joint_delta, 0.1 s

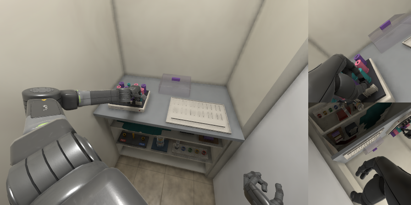R joints -11 13 -18 128 14 -38 -114, 432 -112 162, 99 -13 0, 12 90 -42, 37, tips 15 20 124, 23 73 126, 7 73 125, -10 40 66, -21 39 60. L joints 2 81 -24 94 14 -36 83, 465 598 123, 32 18 -93, -79 -48 -37, 3, tips 16 -34 124, 16 -59 125, 7 -45 63, -10 -43 56, -22 -42 51. Torso joints 396. Base. Head 44 41. Camera 50 61 656, 55 52 -65, 69 -72 0

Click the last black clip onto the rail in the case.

R500500500500500500500501t500500500i500501500m500500500r500500500l500500499 L499497500499496500501497t501485495i502514495m500500500r500500500l501501501 B500500500
